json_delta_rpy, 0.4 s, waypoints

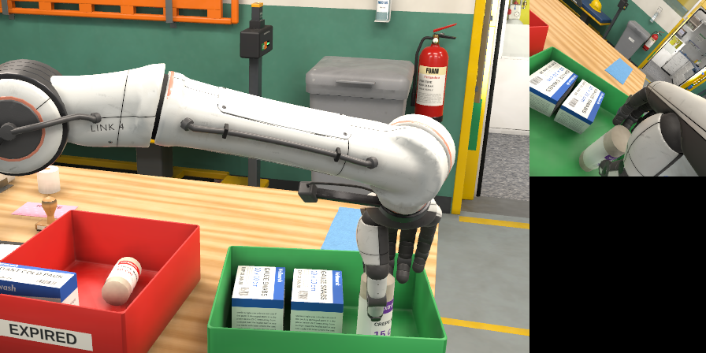R 661 402 132, -1 8 -100, -10 99 8, 66, tips 21 23 176, 29 110 178, 6 111 178, -18 111 173, -39 114 155. Camera 721 -496 615, -23 91 -34, 97 25 2

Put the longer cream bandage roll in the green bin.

{"arm": {"position": {"x": 0.0, "y": 0.0, "z": 70.0}, "rotation": {"roll": 0.3, "pitch": 0.2, "yaw": -0.5}, "grip": 0.68, "thumb": {"thumb_x": 0.9, "thumb_y": -14.2, "thumb_z": 0.0}, "index": {"index_x": 0.0, "index_y": 14.5, "index_z": 0.0}, "middle": {"middle_x": 0.0, "middle_y": 14.0, "middle_z": 0.0}, "ring": {"ring_x": 0.0, "ring_y": 14.0, "ring_z": 0.0}, "little": {"little_x": 0.9, "little_y": 11.2, "little_z": 0.0}}}
